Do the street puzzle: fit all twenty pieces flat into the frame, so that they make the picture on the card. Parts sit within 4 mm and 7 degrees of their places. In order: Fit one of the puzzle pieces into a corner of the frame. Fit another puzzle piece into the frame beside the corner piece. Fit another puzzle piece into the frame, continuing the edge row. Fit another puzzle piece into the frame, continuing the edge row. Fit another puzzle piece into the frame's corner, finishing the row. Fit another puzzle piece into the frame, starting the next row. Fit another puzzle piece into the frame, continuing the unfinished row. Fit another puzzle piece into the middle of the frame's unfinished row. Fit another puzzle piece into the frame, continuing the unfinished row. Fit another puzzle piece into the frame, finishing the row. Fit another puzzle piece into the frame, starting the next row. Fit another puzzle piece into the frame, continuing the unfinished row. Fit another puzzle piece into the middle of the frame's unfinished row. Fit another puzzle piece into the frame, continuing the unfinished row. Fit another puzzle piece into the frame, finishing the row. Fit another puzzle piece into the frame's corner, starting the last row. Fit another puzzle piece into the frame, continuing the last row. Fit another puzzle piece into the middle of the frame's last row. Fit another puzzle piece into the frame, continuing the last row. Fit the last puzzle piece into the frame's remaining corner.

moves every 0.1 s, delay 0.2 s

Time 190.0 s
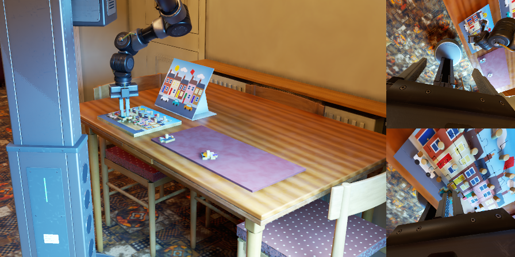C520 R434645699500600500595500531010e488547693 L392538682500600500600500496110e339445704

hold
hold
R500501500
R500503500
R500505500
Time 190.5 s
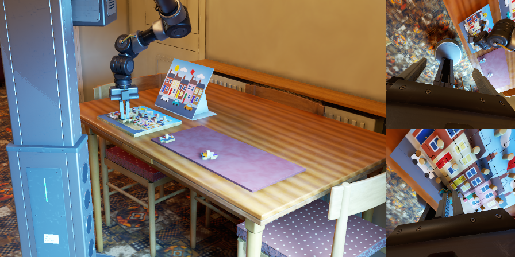C520 R434647699500600500595500531010e488548692 L392538682500600500600500496110e339445704

R500506500
R500506500
R500505500
R500504500
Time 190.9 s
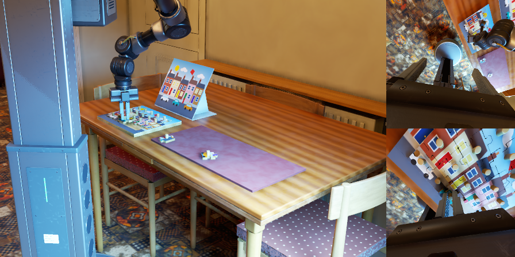C520 R434648699500600500595499531010e487549692 L392538682500600500600500496110e339445704

hold
hold
R500501500500500500512
hold
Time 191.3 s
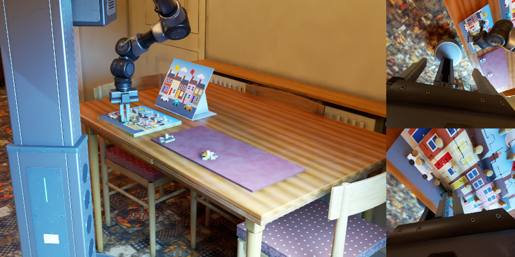C520 R434650699500600500595500531010e487550691 L392538682500600500600500496110e339445704

hold
hold
R500497499
R500488499
R501481499500499500500
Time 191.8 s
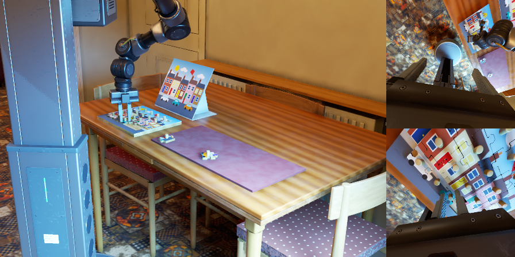C520 R434650699500600500595500531022e487550691 L392538682500600500600500496110e339445704

R505480495500496500500
R512483489499491500500
R521488479499485500500
R530491470500478500500
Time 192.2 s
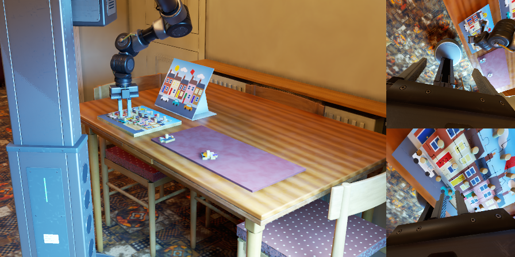C520 R434644698500600501594500533022e489547693 L392538682500600500600500496110e339445704

R540494460500470500500
R547496453500465500500
R552498449499462500500e550490475
R552500448499461500500e551490470
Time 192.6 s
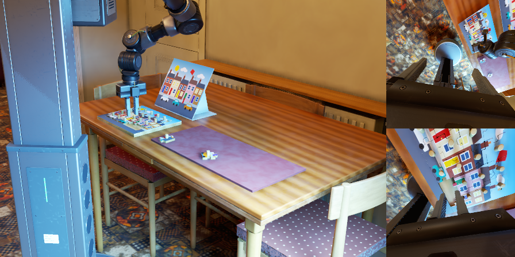C520 R445640688500600501582499558022e500544690 L392538682500600500600500496110e339445704

R551502449500461500500e551490463
R547504452500464500500
R541504458500469500500
R531504469500476500500
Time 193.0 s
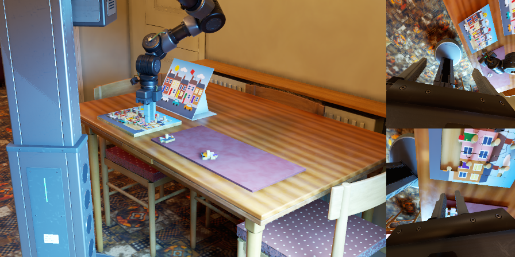C520 R465640668500600500542500591022e520540678 L392538682500600500600500496110e339445704

R521504479500484500500
R512507488500490500500
R505514494
R502519498
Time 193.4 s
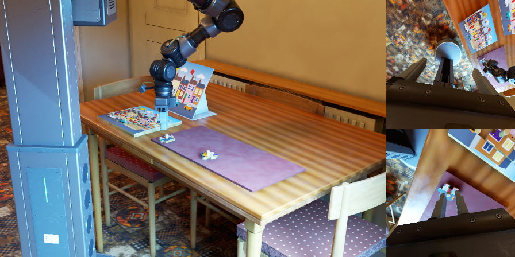C520 R478642654500600501509499600022e533538664 L393537682500600500600500496110e339445704

R500519500
R500514501
R499508500
hold
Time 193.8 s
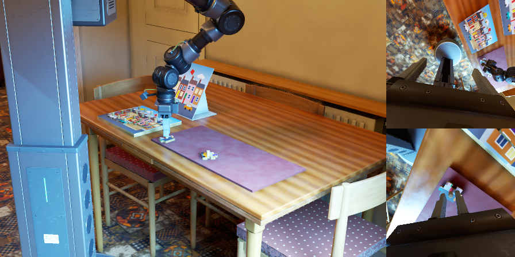C520 R480648653501600500505500600022e533541662 L392538682500600500600500496110e339445704

hold
hold
R500499500500500500478
hold
hold
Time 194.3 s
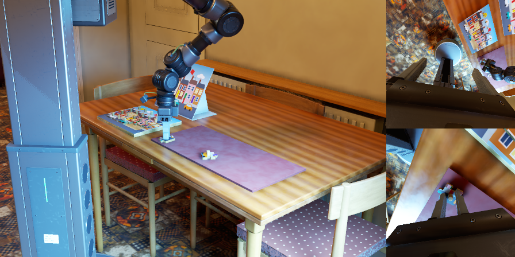C520 R479650653500600500506500600022e532542662 L392538682500600500600500496110e339445704

R500500500
R500497500
R500489500
R498482501500501500500
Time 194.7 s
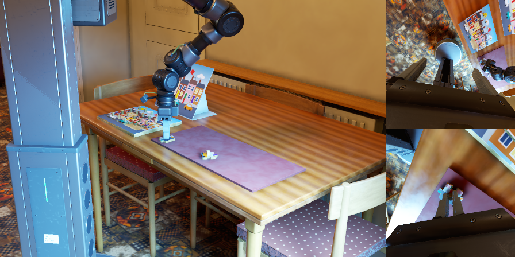C520 R479650653500600500505500600010e532542662 L392538682500600500600500496110e339445704

R495480504500505500500
R490483509499512500500
R483488517499521500500
R475492525500530500500e477504529
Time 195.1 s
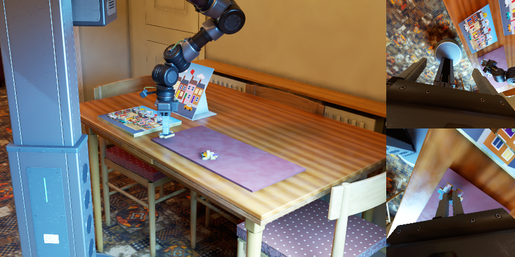C520 R479645653500600500508500600010e533539662 L392538682500600500600500496110e339445704

R466495533500539500500
R460496539500547500500
R457498542500551499500
R456499543500553499500
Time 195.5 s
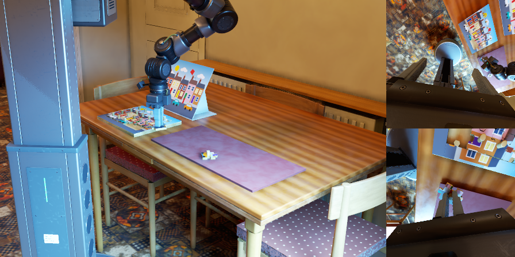C520 R470641662499600500543500590010e526540672 L392538682500600500600500496110e339445704

R457501541500552500500
R460503538500548500500
R466503533500541500500
R474503526500532500500
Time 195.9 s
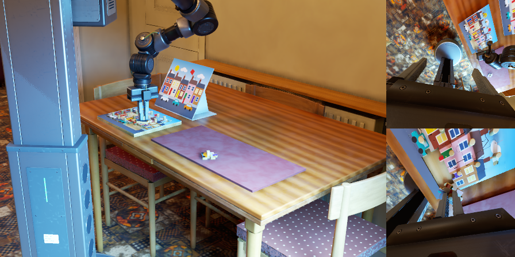C520 R454640679500600500591500542010e510544683 L392538682500600500600500496110e339445704

R482504517500523500500
R489506509500514500500
R496509504
R498510502
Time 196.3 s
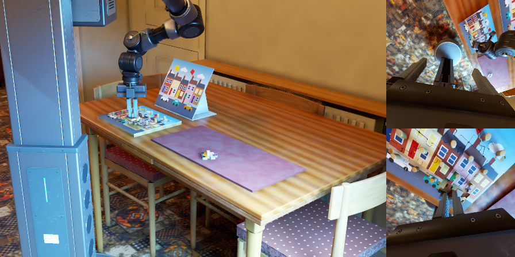C520 R442642690500600499600500497010e499548688 L392538682500600500600500496110e339445704

R500511500
R500508500
hold
R500501500
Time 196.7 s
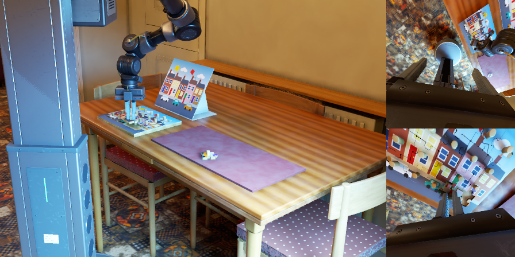C520 R441646691500600499600500492010e497550687 L392538682500600500600500496110e339445704

hold
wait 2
R500502499
R499504499500501500500
R499506499e497501501
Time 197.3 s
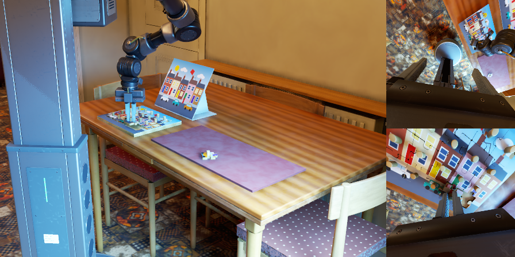C520 R441647691500600500600500492010e497551687 L392538682500600500600500496110e339445704

R499506500
R500506500
R500505500
R500503500
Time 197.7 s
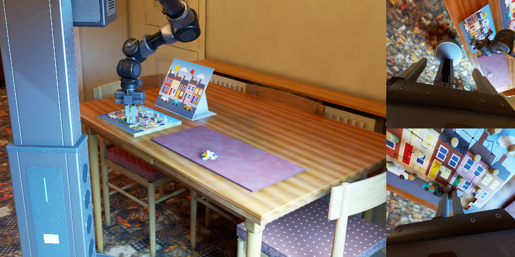C520 R441649691500600500600500491010e496551687 L392538682500600500600500496110e339445704

hold
hold
R500500500
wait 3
R500500500500500500512
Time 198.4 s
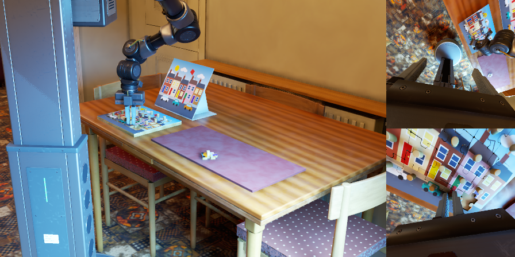C520 R441650691500600500600500491010e496551686 L392538682500600500600500496110e339445704

hold
hold
hold
R500498500
R500491500
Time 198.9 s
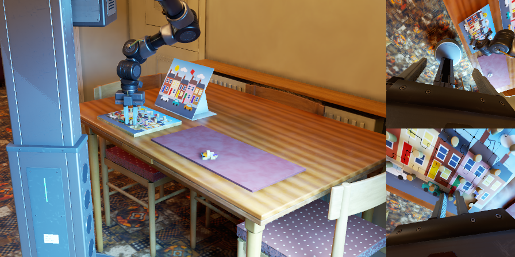C520 R441650691500600499600500491022e496551686 L392538682500600500600500496110e339445704

R501483499
R506480497
R513483493
R525488488
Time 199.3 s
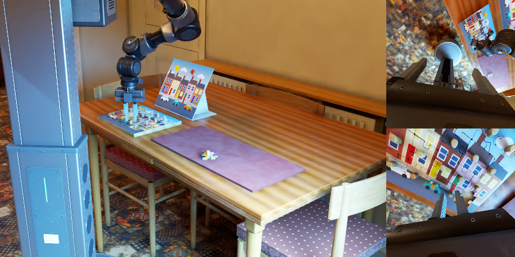C520 R441646690500600500600500491022e497550687 L392538682500600500600500496110e339445704

R537492481
R550495474500500500500
R558496468
R563497462
